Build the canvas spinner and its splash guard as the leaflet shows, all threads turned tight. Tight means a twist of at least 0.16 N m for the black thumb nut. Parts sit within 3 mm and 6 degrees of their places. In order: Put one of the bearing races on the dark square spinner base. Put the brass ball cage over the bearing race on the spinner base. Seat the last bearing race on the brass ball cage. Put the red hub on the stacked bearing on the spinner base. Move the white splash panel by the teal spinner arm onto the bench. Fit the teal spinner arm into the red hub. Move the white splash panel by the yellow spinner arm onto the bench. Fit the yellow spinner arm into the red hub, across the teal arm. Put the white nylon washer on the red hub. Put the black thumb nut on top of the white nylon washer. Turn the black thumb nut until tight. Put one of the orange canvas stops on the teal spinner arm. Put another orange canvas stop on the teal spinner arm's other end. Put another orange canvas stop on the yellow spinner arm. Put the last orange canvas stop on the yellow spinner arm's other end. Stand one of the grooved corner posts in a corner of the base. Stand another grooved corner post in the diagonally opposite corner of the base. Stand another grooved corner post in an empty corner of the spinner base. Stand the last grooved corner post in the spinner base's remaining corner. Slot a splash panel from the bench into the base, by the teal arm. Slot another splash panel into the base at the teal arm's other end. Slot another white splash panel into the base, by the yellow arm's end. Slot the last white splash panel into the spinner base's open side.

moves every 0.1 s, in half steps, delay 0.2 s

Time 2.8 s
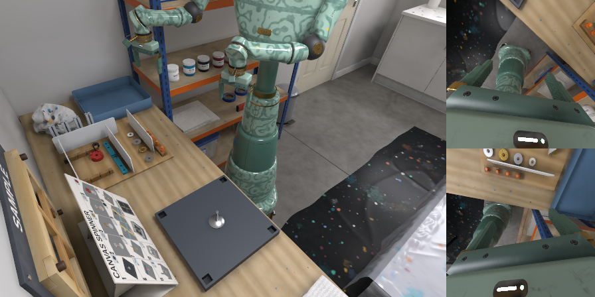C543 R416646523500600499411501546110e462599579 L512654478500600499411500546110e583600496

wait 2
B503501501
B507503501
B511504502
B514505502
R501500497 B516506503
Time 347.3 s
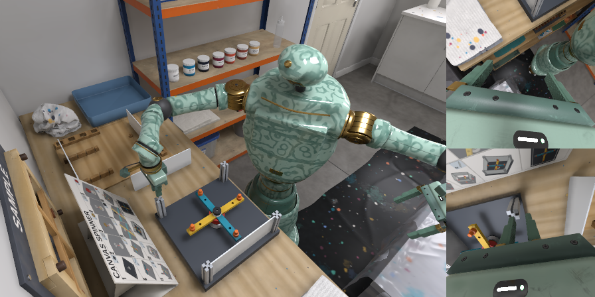C543 R442697393501600500438500579021e439655463 L636668356444583507512500599110e698656408

R419518541
R432516535
R449512525
R464508518
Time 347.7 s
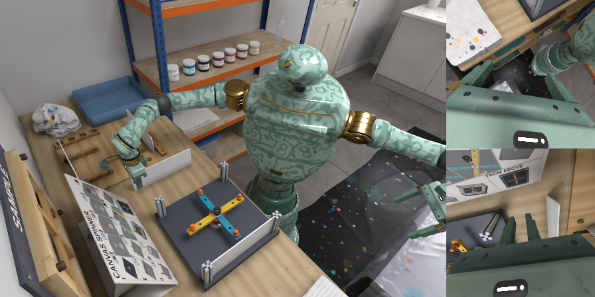C543 R423700403501600500438500579021e437656472 L636668356444583507512500599110e698656408

R482504510
hold
hold
hold
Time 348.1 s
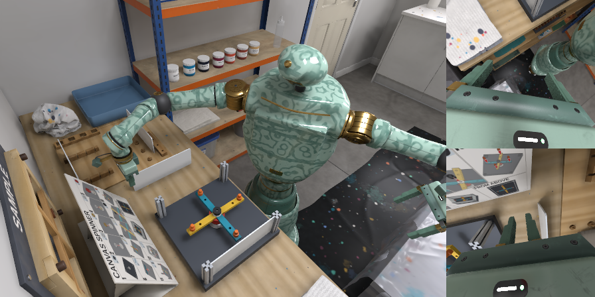C543 R416702406500600500438500579021e437657475 L636668356444583507512500599110e698656408

hold
R505500511
R513500523
R521502534
R525502541
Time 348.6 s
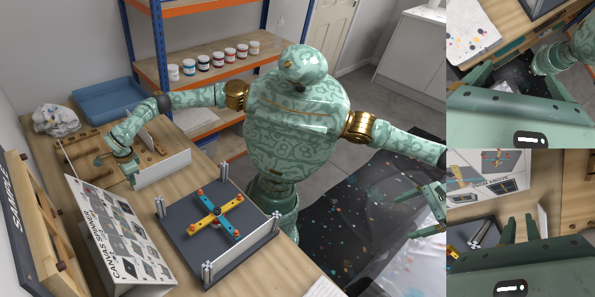C543 R417702408500600500438500579021e437657476 L636668356444583507512500599110e698656408

R529504550
R535504558
R539504563
R540506565
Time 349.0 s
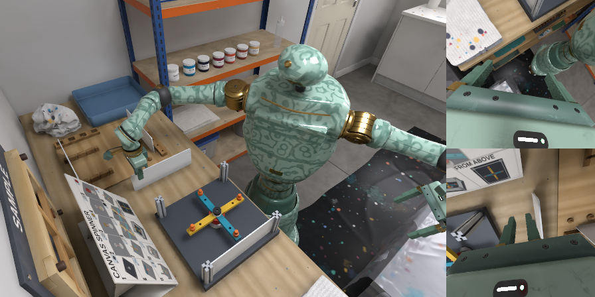C543 R423703417500600500438500579021e436655486 L636668356444583507512500599110e698656408

R538506566
R539504568
R541506567
R537508562
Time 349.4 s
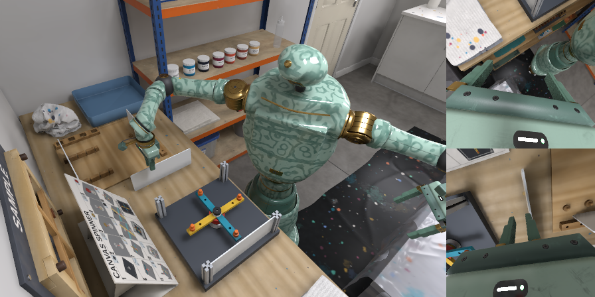C543 R431704431499600500439500579021e438651501 L636668356444583507512500599110e698656408

R527522547
R516538528
R508544512502498499500
R502540503
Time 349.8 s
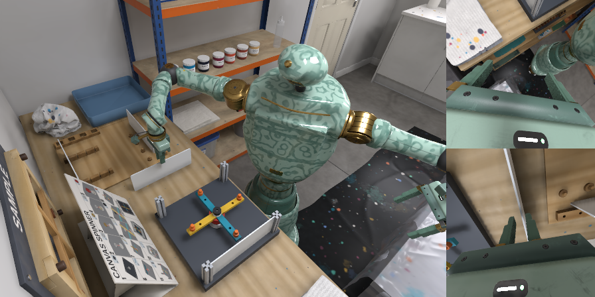C543 R438708442500600500439500579021e442645513 L636668356444583507512500599110e698656408

R500530500
R498520501
hold
R500502500
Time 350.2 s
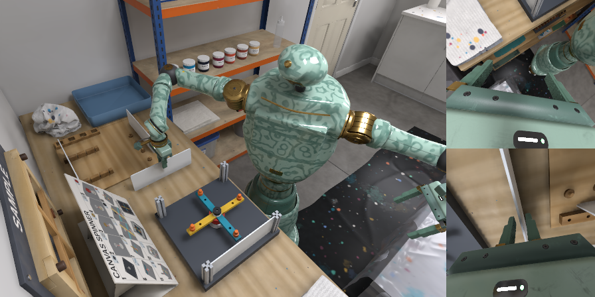C543 R439716443500600500438500578021e442645513 L636668356444583507512500599110e698656408

hold
hold
R500500500500500500478
hold
hold
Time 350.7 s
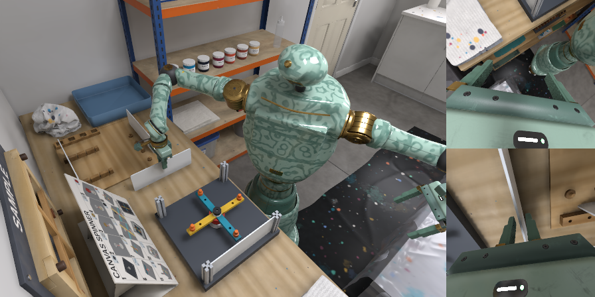C543 R438716443500600500438500578021e442646513 L636668356444583507512500599110e698656408

hold
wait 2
R501488502
R501476502
R502460499
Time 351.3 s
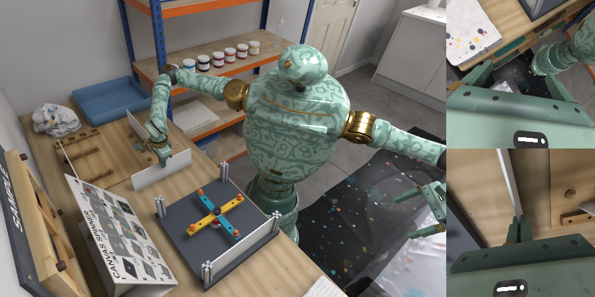C543 R438716443500600500438500578003e442645513 L636668356444583507512500599110e698656408

R504448495
R510440476
R520440455
R534442436
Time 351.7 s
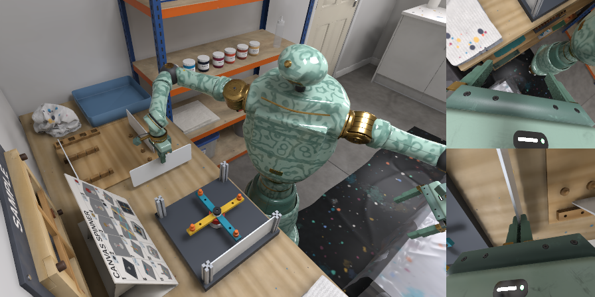C543 R439707442500600500438500578003e442644514 L636668356444583507512500599110e698656408

R544444426498500501500
R556442430
R566442440
R573444455
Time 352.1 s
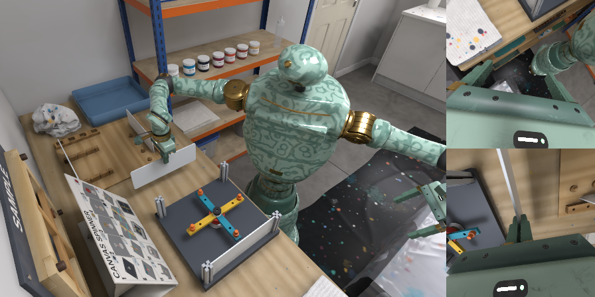C543 R447695428500600500438500578003e438650501 L636668356444583507512500599110e698656408

R575448468
R569456480
R559466486499502498500e501476458
R548480492e503474469
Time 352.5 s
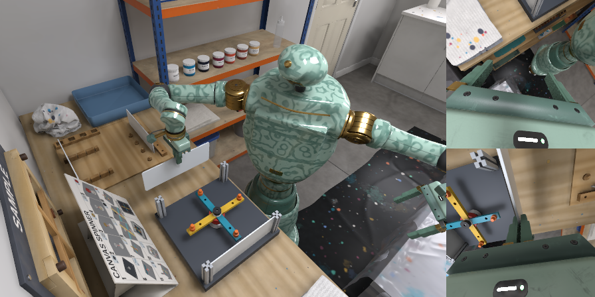C543 R462683419499600500438500578003e436651484 L636668356444583507512500599110e698656408

R535492495e502484479
R521498498
hold
hold
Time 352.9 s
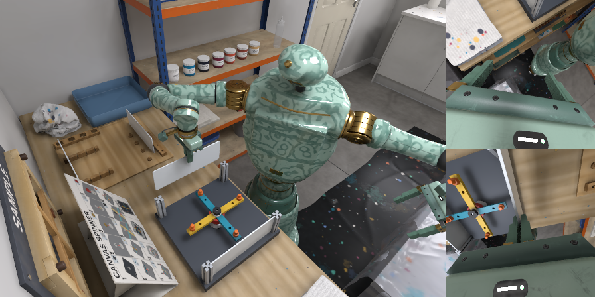C543 R472680417500600500438500579003e436647476 L636668356444583507512500599110e698656408

hold
R503502493
R508504487
R514506481
R514506481499498498500
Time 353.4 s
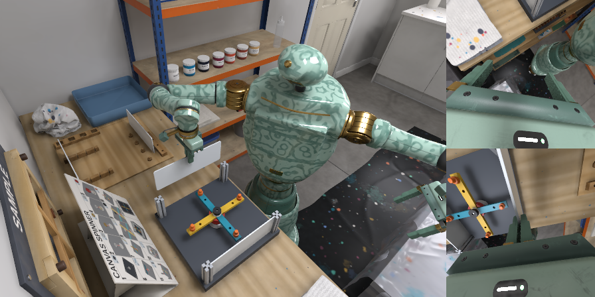C543 R472680417500600500438500579003e436647475 L636668356444583507512500599110e698656408

R511510485
R508514490
R504516495
R502516499
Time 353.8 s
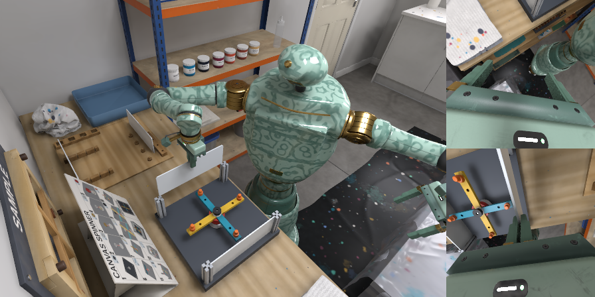C543 R475682413501600500438501578003e437648471 L636668356444583507512500599110e698656408

R500512500
R500508500
hold
hold
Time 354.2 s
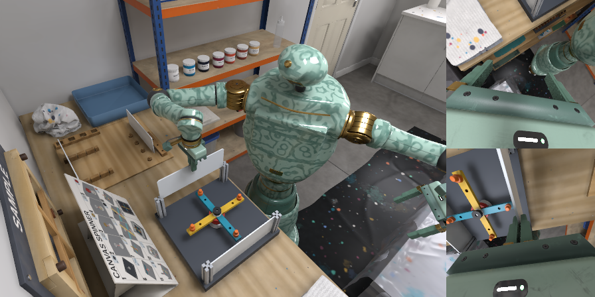C543 R475685412501600500438501578003e437650470 L636668356444583507512500599110e698656408

hold
R501512502
R501526502
R501540502
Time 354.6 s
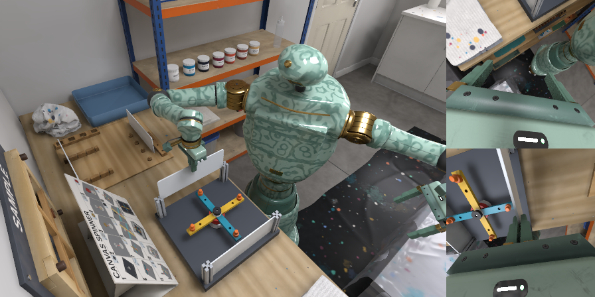C543 R475687412501600499438501578003e437651471 L636668356444583507512500599110e698656408

R499550503
R501558502
R500560500
R500556500
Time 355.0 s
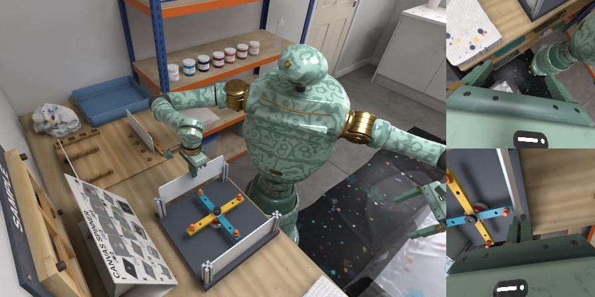C543 R475696412501600500438501578003e437655472 L636668356444583507512500599110e698656408

R501546502
R501532502
R501520502
R501510502
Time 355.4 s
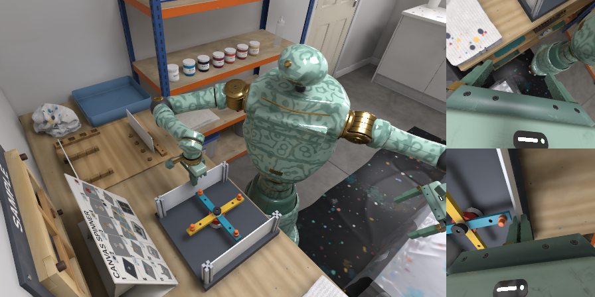C543 R475707412501600500438501578003e438661473 L636668356444583507512500599110e698656408

hold
R498502501
hold
R500498500
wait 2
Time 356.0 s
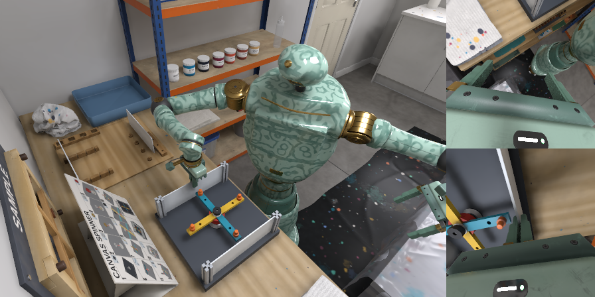C543 R475709412501600499438501578003e438663474 L636668356444583507512500599110e698656408

hold
R500500500500500500518
hold
hold
hold
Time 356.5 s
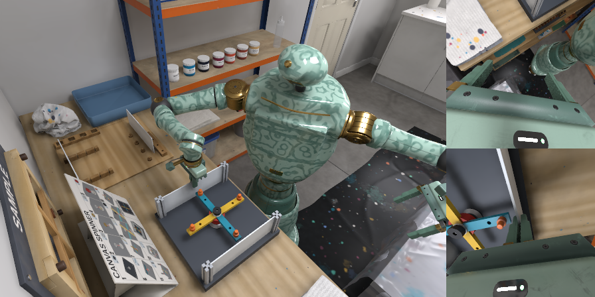C543 R475709412501600500438501578022e438663473 L636668356444583507512500599110e698656408

hold
hold
R499490503
R498478501
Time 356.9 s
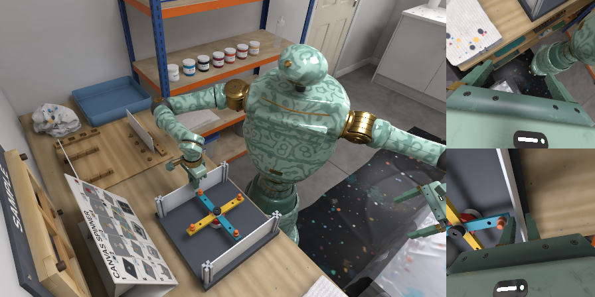C543 R475709412501600500438501578021e438663473 L636668356444583507512500599110e698656408

R498460501
R493448505500496500500
R472452519500482500500
R447468536501466502500
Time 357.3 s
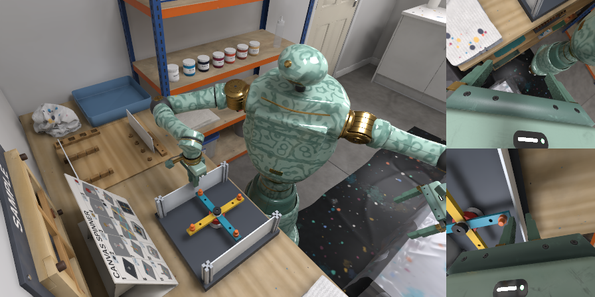C543 R475703412501600499437501578021e437658473 L636668356444583507512500599110e698656408

R430484550501454502500
R423496558502448499500
R423502560502446499500
R425504564501444502500
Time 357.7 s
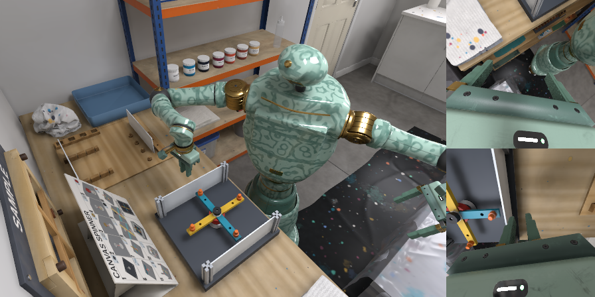C543 R465697418500600500422501563021e436655484 L636668356444583507512500599110e698656408

R429502566501444502500
R431502569501444502500
R436502573500444500500
R441502577500444500500
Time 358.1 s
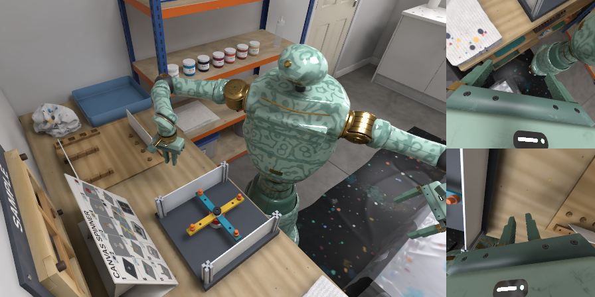C543 R449698432501600500404501527021e438650503 L636668356444583507512500599110e698656408

R446502581501446502500
R450502583501446502500
R453502583502446499500
R457502583502448499500e540490558
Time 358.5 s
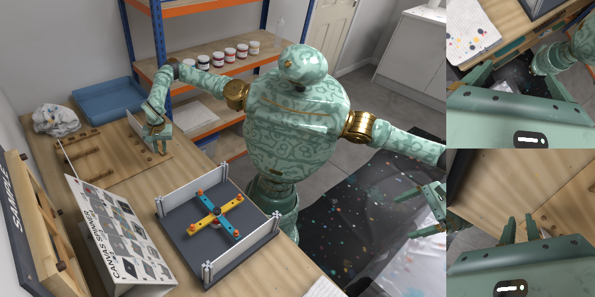C543 R436698448500600500401500487021e445640520 L636668356444583507512500599110e698656408

R465502573500454500500
R473500562500460500500
R480500548501470502500
R485500535501480502500
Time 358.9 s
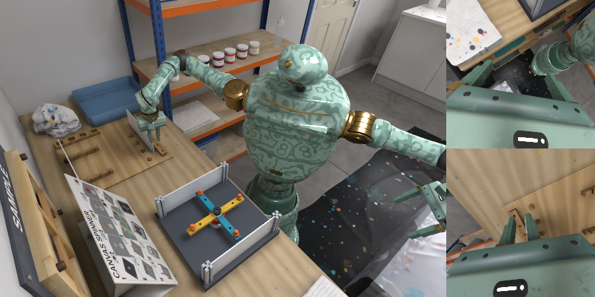C543 R427699465500600499412500452021e454636532 L636668356444583507512500599110e698656408

R491500518500490500500
R496500505500496500500
hold
hold
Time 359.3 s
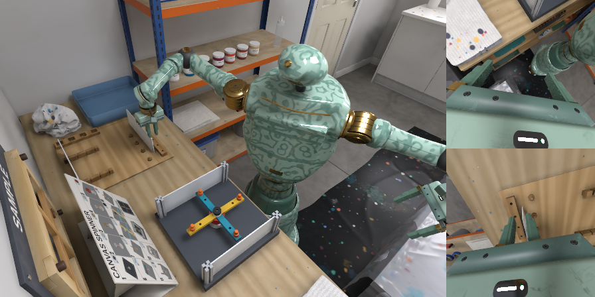C543 R424699473500600499422500438021e458636537 L636668356444583507512500599110e698656408

R494500509
R486500519
R479502529
R472504536
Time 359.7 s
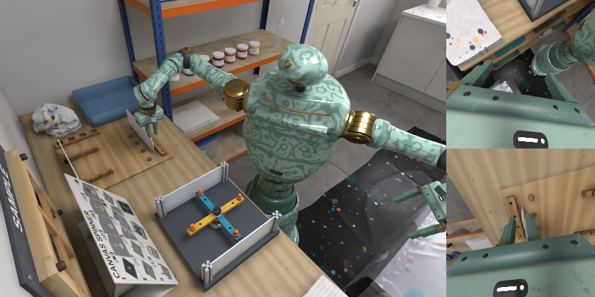C543 R423699474500600500422500438021e458636537 L636668356444583507512500599110e698656408

R465504544
R461504549e510508510
R457506554e506514508
R454506556
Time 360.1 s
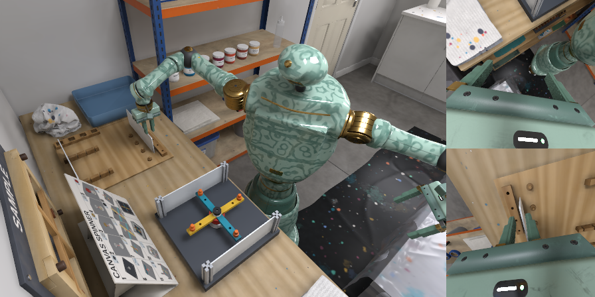C543 R417700481500600499422500438021e460636539 L636668356444583507512500599110e698656408

R455506558
R455506558503502501500
R454506556
R457510554
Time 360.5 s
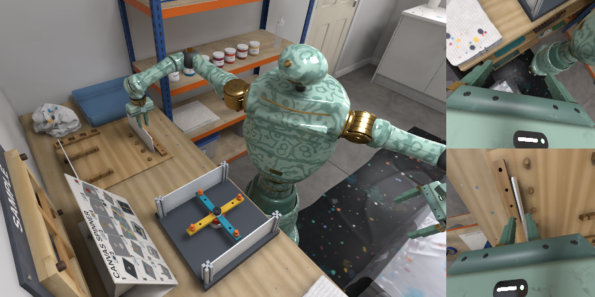C543 R408702493500600499422500438021e462638541 L636668356444583507512500599110e698656408

R470524538e497520499
R485540520
R495542506
R499536503
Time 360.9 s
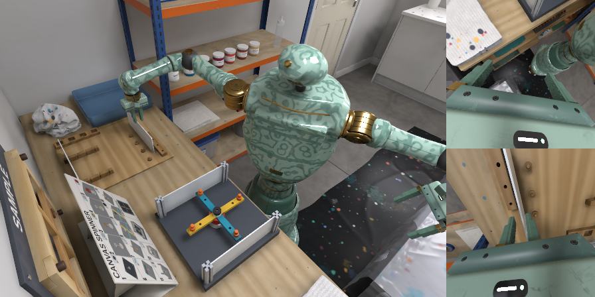C543 R399705504500600500421500438021e461640540 L636668356444583507512500599110e698656408

R500528500
R500520500
hold
hold
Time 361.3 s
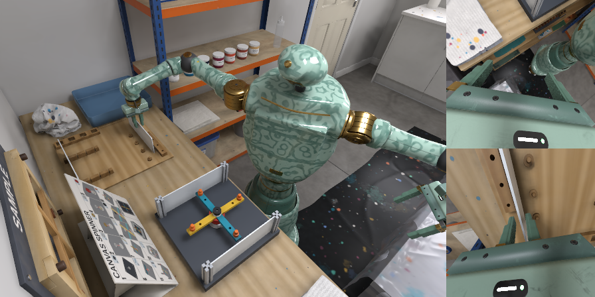C543 R399713505500600501421500438021e460643540 L636668356444583507512500599110e698656408

hold
R501500502500500500478
hold
hold
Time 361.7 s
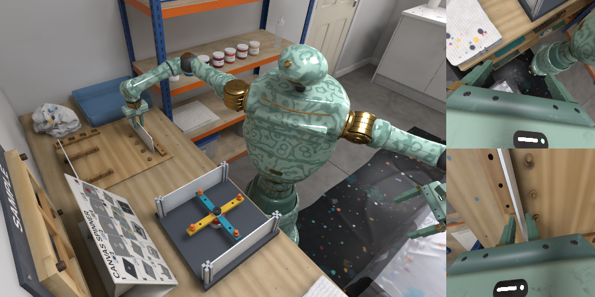C543 R399714505500600501421500438017e460643540 L636668356444583507512500599110e698656408

R500500500
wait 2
R500488500
R502476499
R503458498
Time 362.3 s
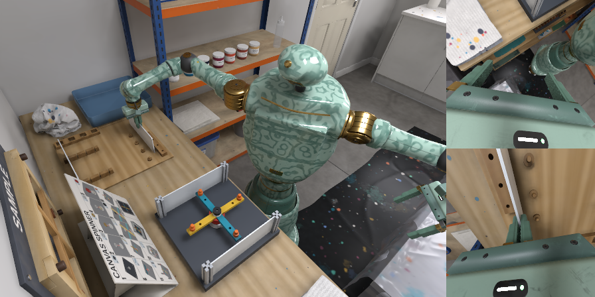C543 R398713505500600501421500438003e460643540 L636668356444583507512500599110e698656408

R504446492
R515446465
R527454438e495486493
R539462415e488490486
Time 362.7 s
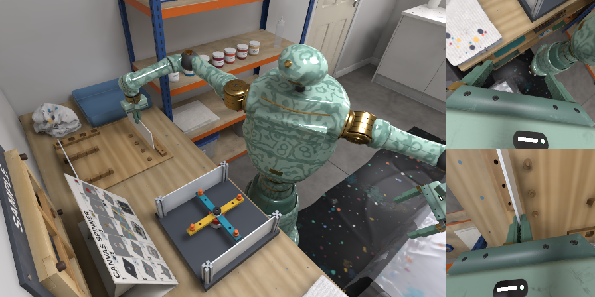C543 R399705503500600501421500438003e461640540 L636668356444583507512500599110e698656408

R542466406e481492479
R544468402
R544470402
R546470401497500499500
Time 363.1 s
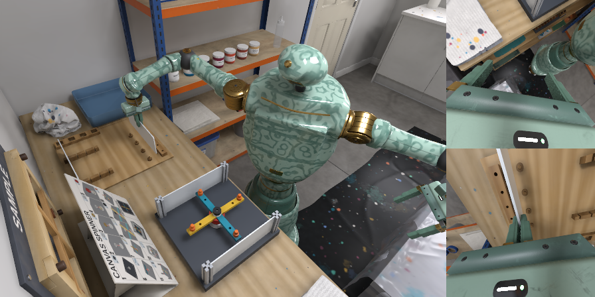C543 R407696485499600501421500438003e458637537 L636668356444583507512500599110e698656408

R543470400
R543470400
R544470402
R544468402
